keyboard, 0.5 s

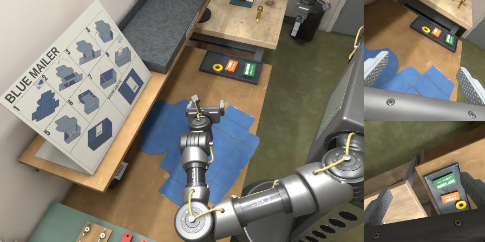R 538 763 1110, 0 100 0, -50 0 -87, 110. L 96 821 688, 16 41 90, 98 -18 -10, 110. Base. Camera 1073, 0 80 59, 100 0 0

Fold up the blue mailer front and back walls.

L> a55 f43 s51 k2 q26 l32
